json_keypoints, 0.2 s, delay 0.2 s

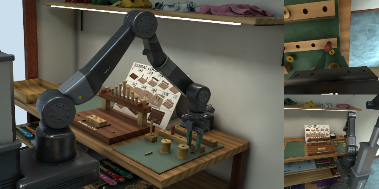R 577 -222 45, -1 0 -100, 0 -100 0, 38. Base. Camera -524 -1056 626, 66 70 -26, 73 -68 5
{"arm": {"points": [578.3, -222.7, 164.8, 577.4, -193.7, 44.9, 577.3, -251.2, 44.7]}, "base": [0.0, 0.0, 0.000]}

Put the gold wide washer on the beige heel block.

{"arm": {"points": [578.5, -222.3, 143.2, 577.7, -193.3, 23.2, 577.6, -250.8, 23.1]}}
